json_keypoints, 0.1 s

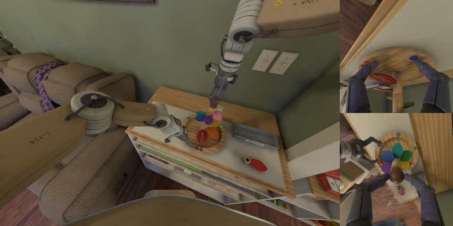R 473 -205 291, -1 0 -100, 66 -75 0, 29, tips 0 -23 146, 0 23 146. L 419 -102 49, 23 -45 -86, 88 47 0, 85, tips 0 51 146, 0 -50 147. Base. Head 0 49. Camera 95 -1 634, 66 0 -75, 0 -100 0
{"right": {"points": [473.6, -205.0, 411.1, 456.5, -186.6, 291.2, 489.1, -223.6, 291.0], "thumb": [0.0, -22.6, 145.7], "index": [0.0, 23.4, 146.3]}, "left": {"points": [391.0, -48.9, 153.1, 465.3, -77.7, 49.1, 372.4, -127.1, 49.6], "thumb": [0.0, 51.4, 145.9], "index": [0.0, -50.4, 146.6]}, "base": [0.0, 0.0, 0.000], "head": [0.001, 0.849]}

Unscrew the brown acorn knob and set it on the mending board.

{"right": {"points": [474.5, -205.1, 411.6, 462.2, -192.0, 291.7, 485.1, -218.2, 291.5], "thumb": [0.0, -3.8, 138.4], "index": [0.0, -5.0, 134.5]}, "left": {"points": [390.6, -49.1, 151.8, 465.5, -77.3, 48.0, 372.2, -126.8, 47.9], "thumb": [0.0, 51.7, 145.9], "index": [0.0, -50.6, 146.9]}, "base": [0.1, 0.1, 0.000], "head": [0.002, 0.848]}
